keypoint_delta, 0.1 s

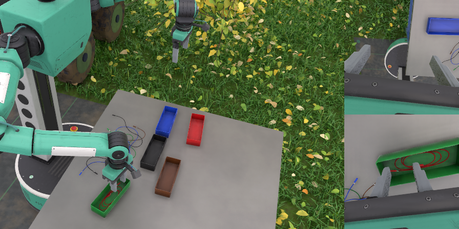R -102 1088 756, 0 100 0, -54 0 -84, 41. L 109 876 1295, 0 100 0, -39 0 -92, 110. Camera 1137, 6 69 72, 100 -8 0

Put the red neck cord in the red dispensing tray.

R499523500502499500502500500 L500500500500500500500500500
